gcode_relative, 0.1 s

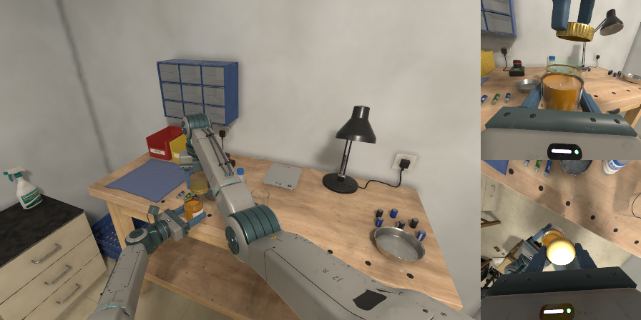R 811 -158 225, 4 4 -100, -22 -97 -5, 56. L 813 -139 115, 41 -91 0, -91 -41 0, 66. Camera 142 -35 676, 81 -33 -47, -38 -93 0

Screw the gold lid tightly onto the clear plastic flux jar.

T1 G91 G1 X0.0 Y2.4 Z-4.8 A-0.2 B0.1 C0.5 S46.2
T2 G91 G1 X0.0 Y0.1 Z0.0 A0.0 B0.0 C0.0 S56.5
